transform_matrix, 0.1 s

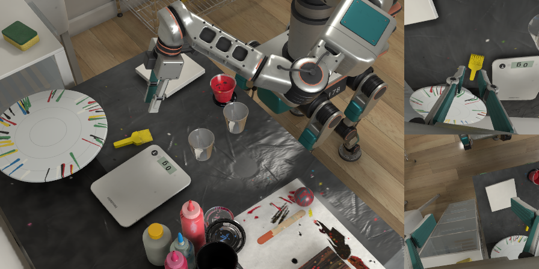R 473 -199 352, 0 0 -100, 0 100 0, 144. L 732 108 117, 33 -9 -94, 28 96 0, 28. Camera 1176 1053 1235, -34 -53 -78, -81 58 -5
right matrix: -1.000 0.000 0.002 0.473 0.000 1.000 -0.001 -0.199 -0.002 -0.001 -1.000 0.352; gripper: 0.144
left matrix: -0.903 0.275 0.329 0.732 0.260 0.961 -0.091 0.108 -0.341 0.003 -0.940 0.117; gripper: 0.028

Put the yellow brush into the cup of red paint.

right matrix: -1.000 0.000 0.000 0.473 0.000 1.000 0.000 -0.199 0.000 0.000 -1.000 0.351
left matrix: -0.862 0.258 0.435 0.797 0.232 0.966 -0.114 0.103 -0.450 0.003 -0.893 0.100
